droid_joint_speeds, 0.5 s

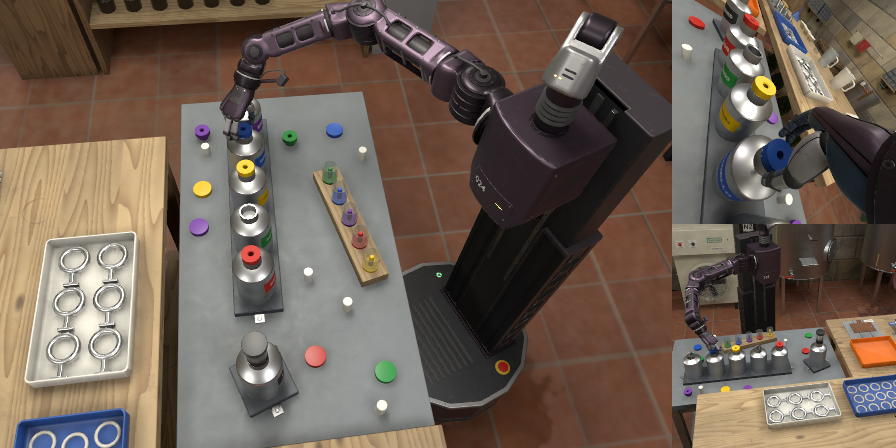R joints 90 81 -111 65 134 -50 -64, 452 -511 186, 0 0 -100, 88 48 0, 51, tips 13 7 105, 20 70 105, 5 71 105, -8 35 51, -18 34 46. Torso joints 703. Base. Camera 715 400 1250, -27 -45 -85, -88 47 4

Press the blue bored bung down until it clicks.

[0.05, -0.12, 0.07, -0.06, -0.10, -0.06, 0.15, 0.37, 0.000, 0.000, 0.000, 0.000, 0.000, 0.000, 0.000, 0.000, 0.000, 0.000, 0.001, 0.002, -0.002, 0.001, 0.001, 0.000, 0.000, 0.000, 0.000]
